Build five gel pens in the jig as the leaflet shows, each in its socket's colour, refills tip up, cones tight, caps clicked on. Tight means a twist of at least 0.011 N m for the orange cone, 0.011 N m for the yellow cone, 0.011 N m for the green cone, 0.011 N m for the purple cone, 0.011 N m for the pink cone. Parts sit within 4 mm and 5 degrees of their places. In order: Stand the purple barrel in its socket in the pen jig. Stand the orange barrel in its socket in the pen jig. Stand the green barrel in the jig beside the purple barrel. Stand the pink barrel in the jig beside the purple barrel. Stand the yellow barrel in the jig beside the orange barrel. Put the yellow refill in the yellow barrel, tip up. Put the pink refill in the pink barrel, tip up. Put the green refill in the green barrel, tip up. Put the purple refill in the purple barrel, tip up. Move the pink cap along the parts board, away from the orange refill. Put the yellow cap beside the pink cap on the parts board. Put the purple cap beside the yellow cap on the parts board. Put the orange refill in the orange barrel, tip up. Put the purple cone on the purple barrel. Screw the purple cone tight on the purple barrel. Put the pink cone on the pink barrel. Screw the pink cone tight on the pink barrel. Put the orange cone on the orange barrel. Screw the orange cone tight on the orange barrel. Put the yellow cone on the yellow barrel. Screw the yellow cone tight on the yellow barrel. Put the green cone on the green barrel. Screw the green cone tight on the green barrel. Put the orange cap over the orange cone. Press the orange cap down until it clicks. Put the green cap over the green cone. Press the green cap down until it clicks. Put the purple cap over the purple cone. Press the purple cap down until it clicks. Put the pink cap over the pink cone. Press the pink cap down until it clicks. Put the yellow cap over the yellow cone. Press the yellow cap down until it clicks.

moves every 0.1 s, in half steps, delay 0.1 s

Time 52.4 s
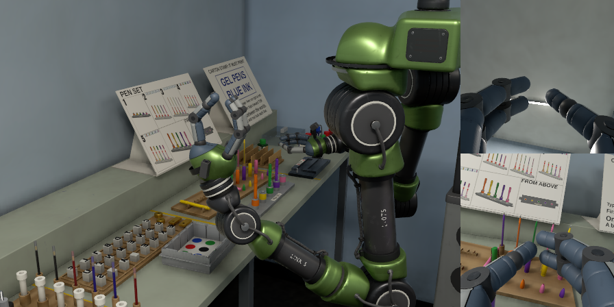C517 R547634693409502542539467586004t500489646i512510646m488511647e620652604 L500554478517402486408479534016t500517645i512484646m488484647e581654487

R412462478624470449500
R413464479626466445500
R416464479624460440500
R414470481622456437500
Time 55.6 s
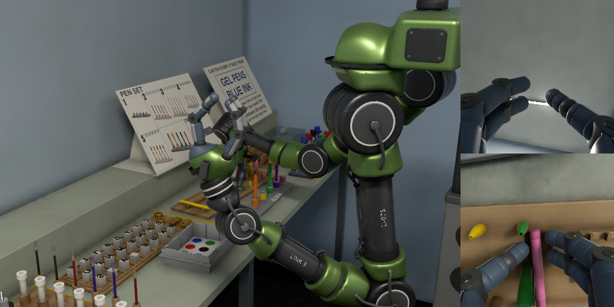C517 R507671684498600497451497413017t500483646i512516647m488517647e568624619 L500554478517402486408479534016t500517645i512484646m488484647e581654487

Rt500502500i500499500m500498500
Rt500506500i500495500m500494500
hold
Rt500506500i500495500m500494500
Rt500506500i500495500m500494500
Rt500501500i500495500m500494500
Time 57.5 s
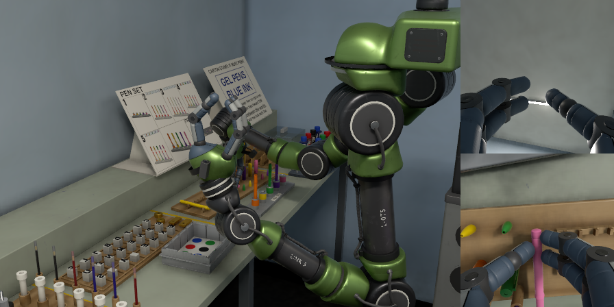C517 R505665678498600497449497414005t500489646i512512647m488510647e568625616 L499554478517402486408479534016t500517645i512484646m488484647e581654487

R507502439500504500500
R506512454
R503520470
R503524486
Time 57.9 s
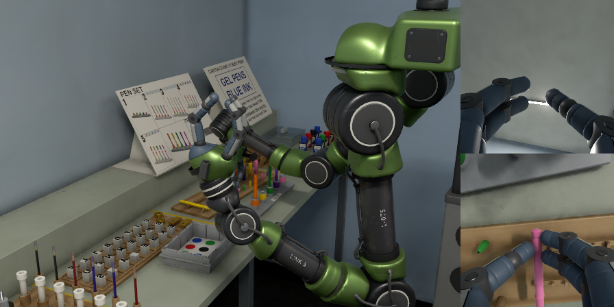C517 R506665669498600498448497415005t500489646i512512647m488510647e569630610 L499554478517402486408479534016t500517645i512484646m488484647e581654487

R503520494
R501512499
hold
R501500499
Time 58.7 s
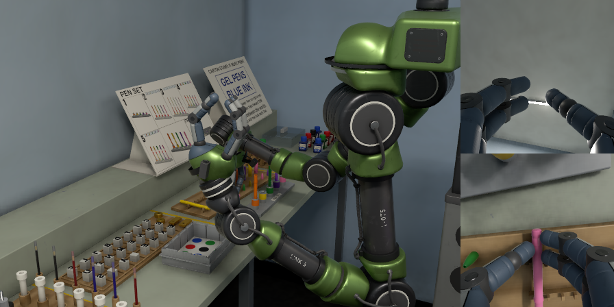C517 R506669666498600497447497415005t500489646i512511647m488510647e570631609 L499554478517402486408479534016t500517645i512484646m488484647e581654487

R503498500500496500500
R503496500500490500500
R503498500500488500500
R503498500500488500500
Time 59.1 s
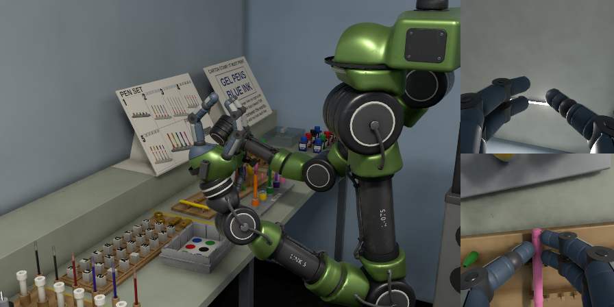C517 R506669666498600497448497415005t500489646i512511647m488510647e570631609 L499554478517402486408479534016t500517645i512484646m488484647e581654487

R503500500499492496500
R501498499495496491500
R500498500493500490500
R500498500493500490500
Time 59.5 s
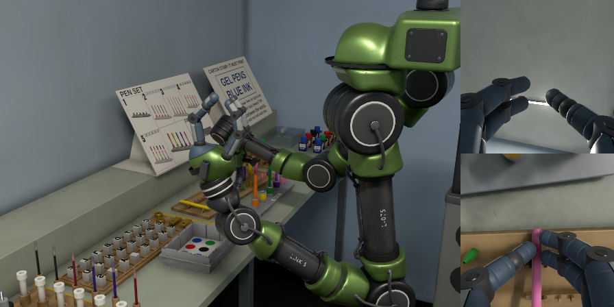C517 R506669666501600496453497412002t500491645i512510646m488509647e570631609 L499554478517402486408479534016t500517645i512484646m488484647e581654487

hold
hold
R503498500499500499500
hold
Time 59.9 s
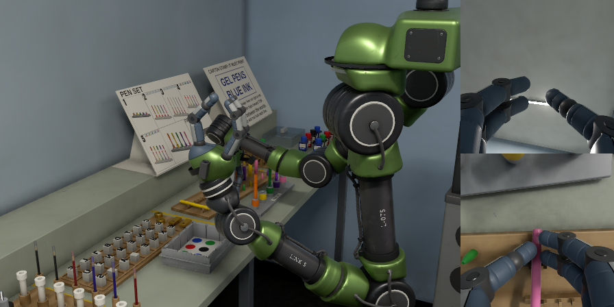C517 R506669666505600493453497412002t500491645i512510646m488509647e568629611 L499554478517402486408479534016t500517645i512484646m488484647e581654487

hold
hold
R501498501m500499499
Rt500497500i500502500m500502499
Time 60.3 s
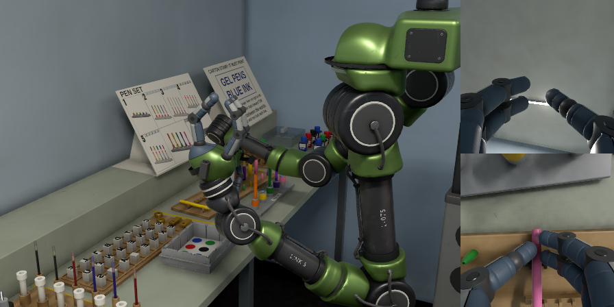C517 R506669666506600493453496412002t500491645i512510646m488509647e568628611 L499554478517402486408479534016t500517645i512484646m488484647e581654487

Rt500493501i500505501m500505500
R503498500t500492500i500506500m500506500
R503496500t500494500
R501492499t500497500
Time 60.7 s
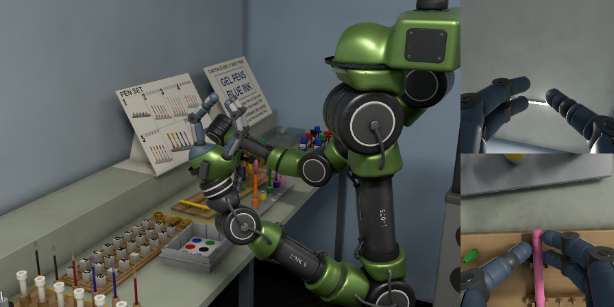C517 R506669667506600493453496412012t500485645i512514646m488514646e568628611 L499554478517402486408479534016t500517645i512484646m488484647e581654487

R501476499i500501500
R500460497503504506500
R503446497509516527500
R507444496513532553500
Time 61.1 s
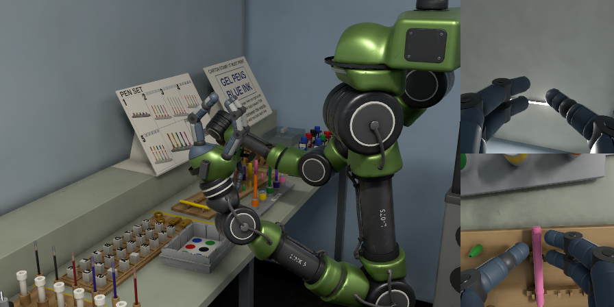C517 R506664666504600494452496412016t500483645i512516646m488516646e567628611 L499554478517402486408479534016t500517645i512484646m488484647e581654487

R513444496514552580500
R513448496509570595500
R509450498498584602500
R504452499486592600500
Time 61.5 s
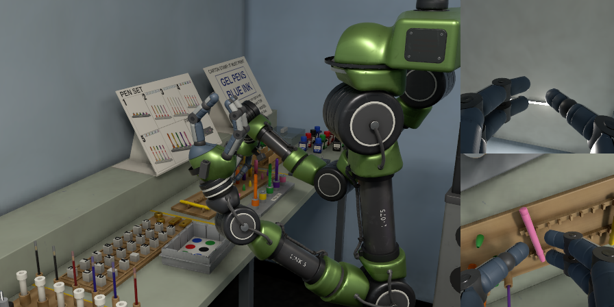C517 R506655666460591507433476430016t500483645i512516646m488516646e578638607 L500554478517403486408479534016t500517645i512484646m488484647e581654487

R499454501473598595500
R494456503462600589500
R490460507450600581500
R483464511439600575500
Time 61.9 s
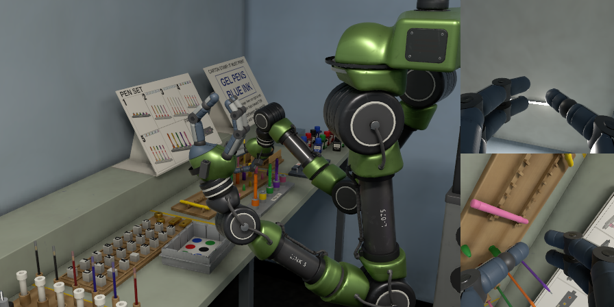C517 R504647667427561530432430478016t500483645i512516646m488516646e591646602 L499554478517402486408479534016t500517645i512484646m488484647e581654487

R475474514429602565500
R468486518421602553500
R468506518413602539500
R471520516407600529500
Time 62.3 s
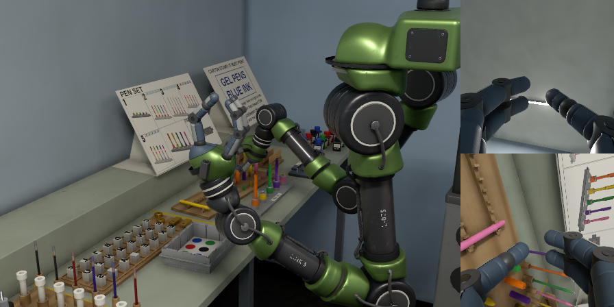C517 R500643670431551551469415542016t500483645i512516646m488516646e591646603 L499554478517402486408479534016t500517645i512484646m488484647e581654487

R480534510402598514500
R486538508399596503500
R491542508399592487500
R491544508399588473500
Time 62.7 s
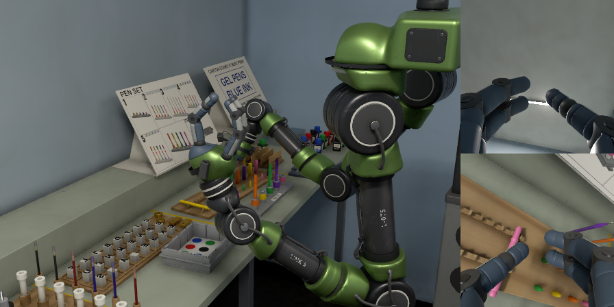C517 R496649672456575549514452587016t500483645i512516646m488516646e584639610 L499554478517402486408479534016t500517645i512484646m488484647e581654487

R494540508404576460500
R495536507414560454500
R498534504437540460500
R501534501462522473500
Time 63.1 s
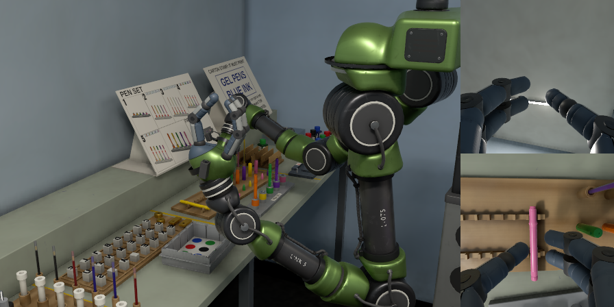C517 R495657673490599512547494588016t500483645i512516646m488516646e573624624 L499554478517402486408479534016t500517645i512484646m488484647e581654487

R503528497482510486500
hold
hold
hold
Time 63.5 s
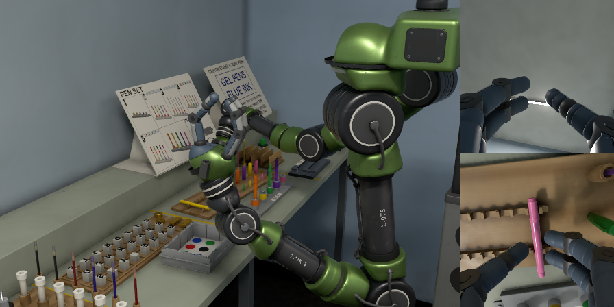C517 R496661673500600500553500585016t500483645i512516646m488516646e568616629 L500554478517402486408479534016t500517645i512484646m488484647e581654487

hold
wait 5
R501516499
R500532500
R500544500499500499500
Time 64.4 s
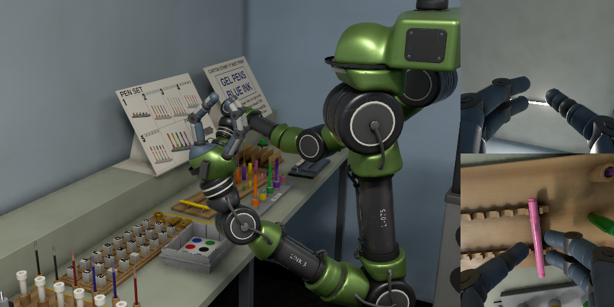C517 R496662673500600500553500585016t500483645i512516646m488516646e568616629 L499554478517402486408479534016t500517645i512484646m488484647e581654487

R500542500
R501528499
hold
hold
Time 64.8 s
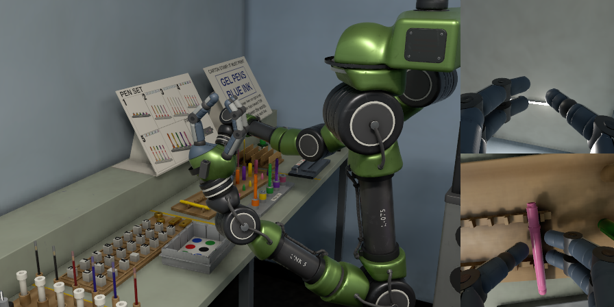C517 R495668673500600500553500585016t500483645i512516646m488516646e568616629 L499554478517402486408479534016t500517645i512484646m488484647e581654487

hold
R501500499501498501500
R501502499
hold
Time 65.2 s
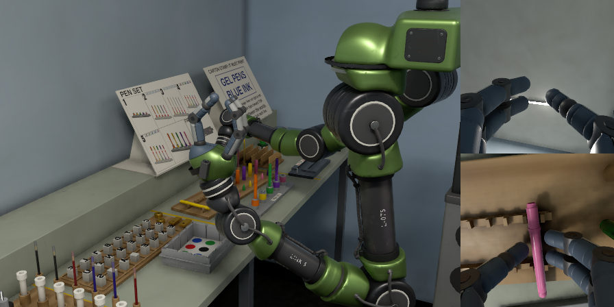C517 R495670673500600500553500585016t500483645i512516646m488516646e568616629 L499554478517402486408479534016t500517645i512484646m488484647e581654487

hold
hold
Rt500504500i500497500m500496500
Ri500496500m500495500
Rt500504500i500496500
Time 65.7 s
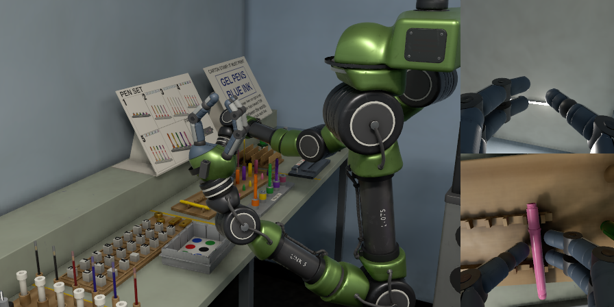C517 R495670673500600500552500585013t500484645i512515646m488514646e568616629 L499554478517402486408479534016t500517645i512484646m488484647e581654487

Rt500505500i500496500m500495500
Rt500500501i500496500m500495500
Rt500501500i500499500m500499500
Rt500503498i500499499m500498498
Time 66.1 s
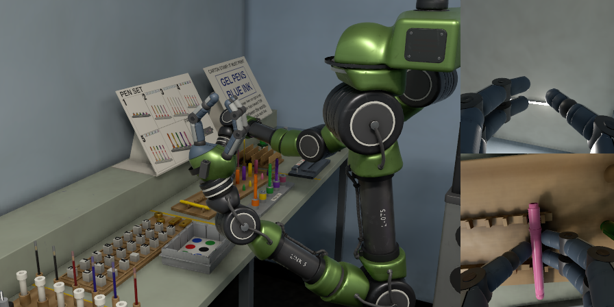C517 R495670673500600500552500585008t500486646i512512647m488511647e568616629 L499554478517402486408479534016t500517645i512484646m488484647e581654487

Rm500499499
R501496499501500501500t500505498i500497499m500497499
R501478499507500507500t500504499m500496499
R504456499513498520500
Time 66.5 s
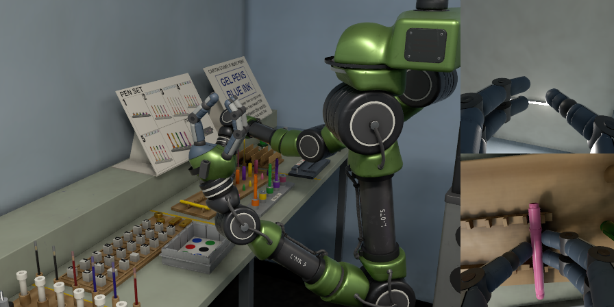C517 R495670673499600501552500585008t500487645i512512646m488511647e568616629 L499554478517402486408479534016t500517645i512484646m488484647e581654487

R509432498524492538500
R516416496533484557500
R526404498539480570500
R552390509545474581500
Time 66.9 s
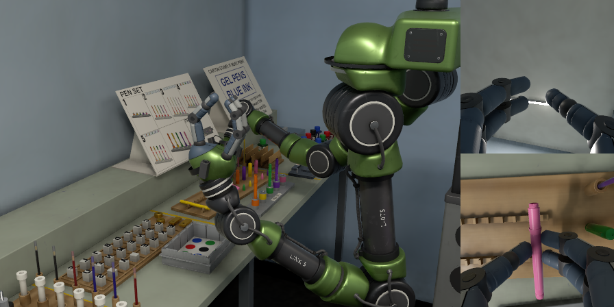C517 R496659673476596514548499588007t500487646i512512647m488511647e575627624 L499554478517403486408479534016t500517645i512484646m488484647e581654487

R583388522547472590500
R619410538546472588500
R642440549542478584500
R658468556536486578500
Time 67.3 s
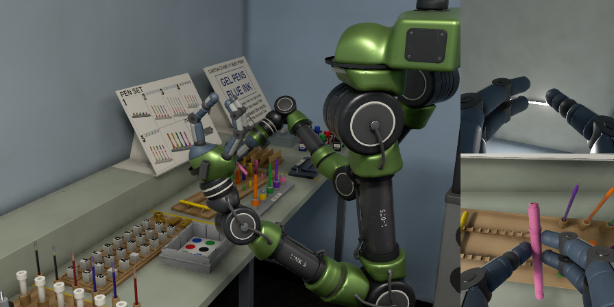C517 R509642677431567529535495594007t500487646i512512647m488511647e595642616 L499554478517403486408479534016t500517645i512484646m488484647e581654487

R662484558532494576500
R663494559528504572500
R659506558524512568500
R645528554516518559500
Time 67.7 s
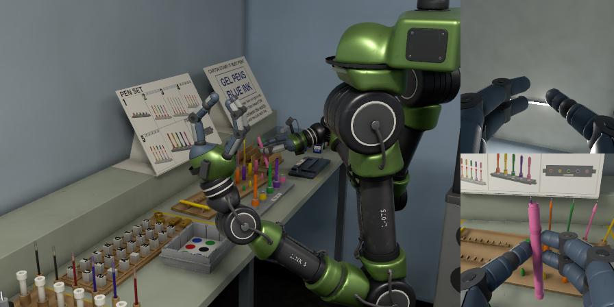C517 R535638687410526535534493594007t500487646i512512647m488511647e614650608 L500554478517402486408479534016t500517645i512484646m488484647e581654487

R618548546508520547500
R568558533501514531500
R525554521499508517500
R498536510
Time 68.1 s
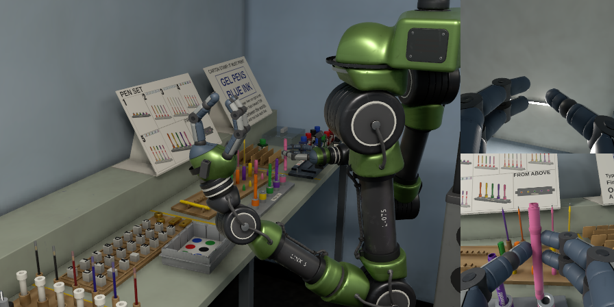C517 R553645695410501544544499590007t500487646i512512647m488511647e621652601 L500554478517402486408479534016t500517645i512484646m488484647e581654487

hold
hold
hold
hold
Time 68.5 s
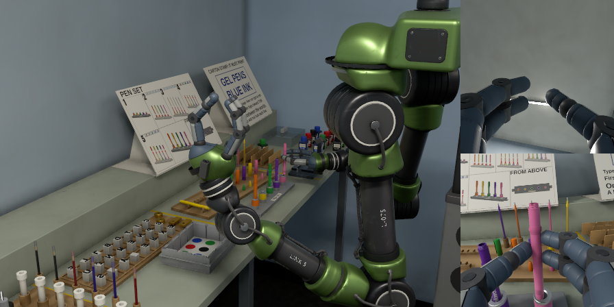C517 R552648696410500544544500590007t500487646i512512647m488511647e621652601 L499554478517402486408479534016t500517645i512484646m488484647e581654487

R501498501504502499500
R500498503506502497500
hold
hold
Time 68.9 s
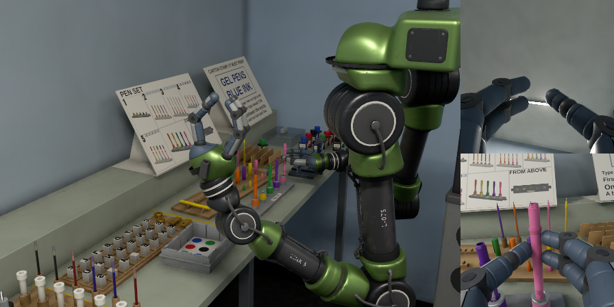C517 R552648696411500545545497589007t500487646i512512647m488511647e621652601 L500554478517402486408479534016t500517645i512484646m488484647e581654487

hold
R500500500501498501500
R496502501
R494504503
R493506501
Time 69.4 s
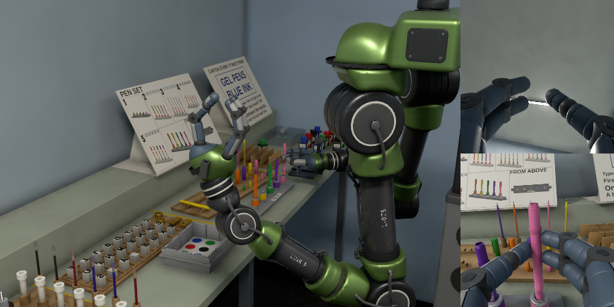C517 R552648697411499545545497589007t500487646i512512647m488511647e621652602 L500554478517402486408479534016t500517645i512484646m488484647e581654487

R496506501
R499508499
hold
hold
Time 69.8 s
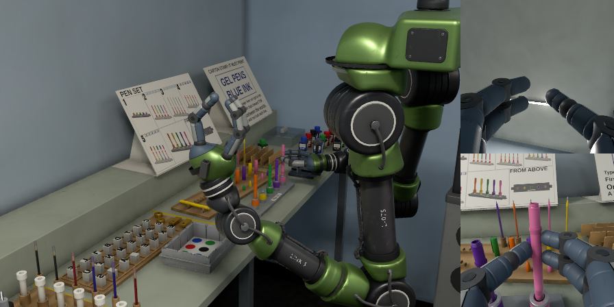C517 R550650697410499544544497590007t500487646i512512647m488511647e621652603 L500554478517402486408479534016t500517645i512484646m488484647e581654487

hold
hold
R501508499501500499500
R504518499
R504526499
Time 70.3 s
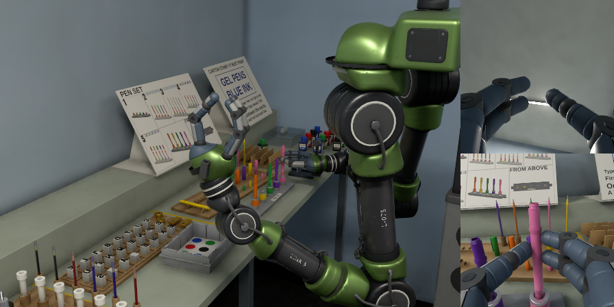C517 R550651697410499544544497589007t500487646i512512647m488511647e621652603 L500554478517402486408479534016t500517645i512484646m488484647e581654487

R503528500
R501526499
R501522499
R500516497
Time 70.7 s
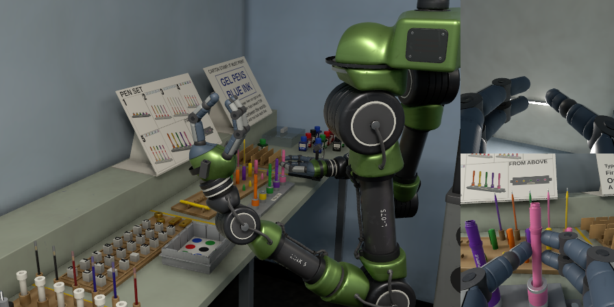C517 R551655697410499544544496590007t500487646i512512647m488510647e621652603 L500554478517402486408479534016t500517645i512484646m488484647e581654487

R500510497
hold
hold
hold
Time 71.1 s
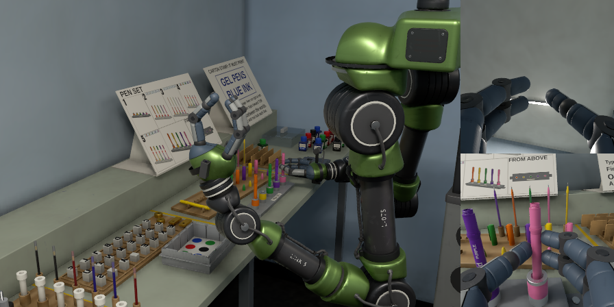C517 R551658697410499544544496589007t500487646i512512647m488510647e621652603 L500554478517402486408479534016t500517645i512484646m488484647e581654487

R501498499t500503499i500498499m500498499
Rt500501500i500499500m500499500
Rt500499500i500501500m500501500
Rt500498500i500502500m500502500
Rt500497500i500504500m500504500
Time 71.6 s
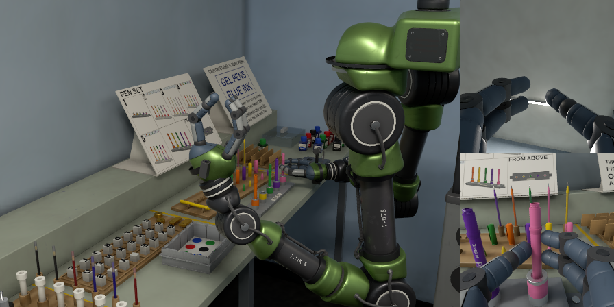C517 R551658697410499544544496589008t500486646i512512647m488511647e621652603 L500554478517402486408479534016t500517645i512484646m488484647e581654487

Rt500497500
Rm500504500
hold
hold
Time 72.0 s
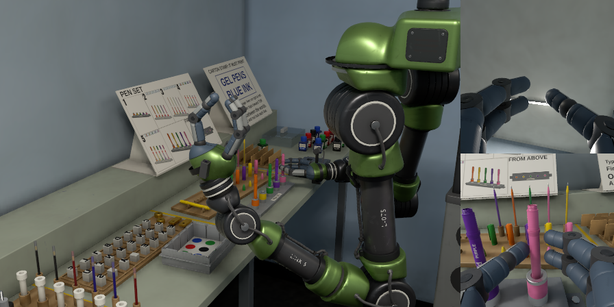C517 R551658697410499544544496589015t500483646i512516647m488515647e621652603 L500554478517402486408479534016t500517645i512484646m488484647e581654487

R501496499
R504494496
R522482488
R539464478499502496500
